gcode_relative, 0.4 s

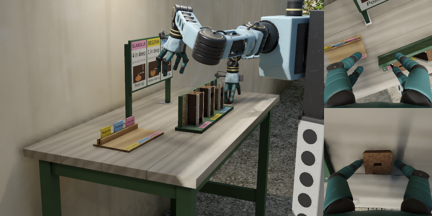R 473 -176 23, 0 0 -100, 43 -90 0, 69, tips 19 -43 131, 19 43 131, -19 92 115, -19 -92 115. L 351 371 239, 26 0 -97, 0 -100 0, 70, tips 18 43 131, 19 -43 131, -19 -43 131, -19 43 131. Base. Camera -868 1554 498, 71 -66 -24, -68 -73 0

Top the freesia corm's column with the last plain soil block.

T1 G91 G1 X0.2 Y-0.3 Z-0.4 A0.0 B0.0 C0.0 S49.4
T1 M100 (thumb) 0.0 10.0 0.0
T1 M100 (index) 0.0 -10.8 -0.4
